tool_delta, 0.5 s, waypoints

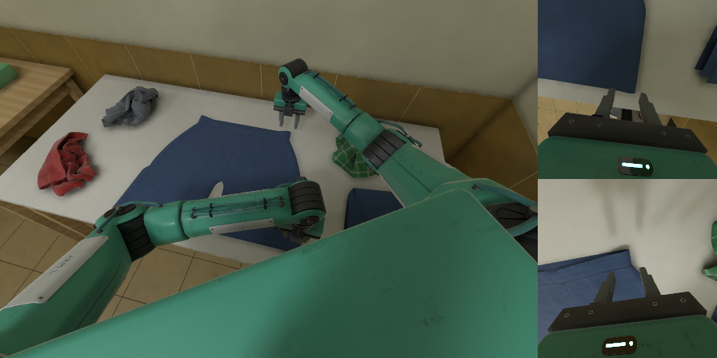R 75 642 659, 0 100 0, 97 0 -25, 45. L 75 642 221, -1 100 1, 97 1 -24, 45. Base. Head -20 57. Camera 1523, 0 84 54, 100 0 0

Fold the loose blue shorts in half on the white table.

R513484563500500500500 L498494563500500500500 B500500500 E500500
